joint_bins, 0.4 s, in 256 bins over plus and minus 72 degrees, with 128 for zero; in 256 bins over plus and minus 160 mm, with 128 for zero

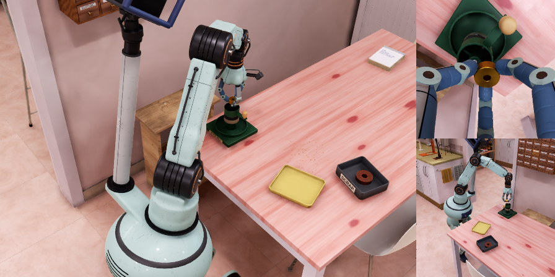R joints -32 13 100 -7 58 -153, 393 240 910, 0 -1 -100, -99 -15 1, 24, tips 0 -19 146, 18 11 146, -17 10 146. Torso joints 143. Base. Camera -628 -840 2056, 48 57 -67, 77 -64 0

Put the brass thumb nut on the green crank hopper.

127 132 123 127 129 123 16 128 128 128 128 128 128 128 129 128 128 128 128 128
